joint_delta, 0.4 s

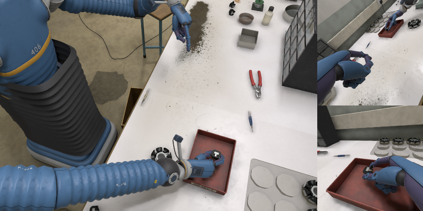R joints 117 38 -135 90 74 1 94, 902 -139 25, 4 74 -67, 100 -5 1, 0, tips 25 59 142, 24 97 145, 6 31 67, -9 29 62. L joints 51 48 -17 122 69 -92 27, 653 281 169, -3 -20 -98, -92 39 -5, 0, tips 35 -90 107, 29 -118 142, 5 -31 67, -8 -28 61. Torso joints 226. Camera 866 -547 858, -20 55 -81, 94 33 -1

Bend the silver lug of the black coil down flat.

R466515538497487484482500t501505498i500496500m500499501r500500500 Li500500500m500500500r500500500
